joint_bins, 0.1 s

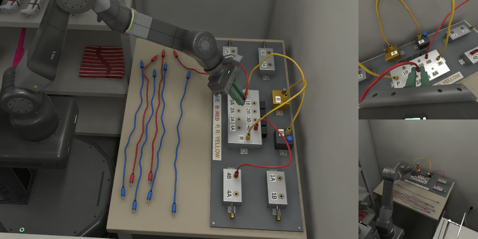R joints -11 39 82 -43 30 64, 732 1 911, 60 -23 -76, -36 -93 0, 11. Torso joints 329. Base. Camera 584 -811 1948, -3 57 -82, 100 5 0

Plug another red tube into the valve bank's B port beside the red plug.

131 136 126 107 122 147 0 128 128 128 128
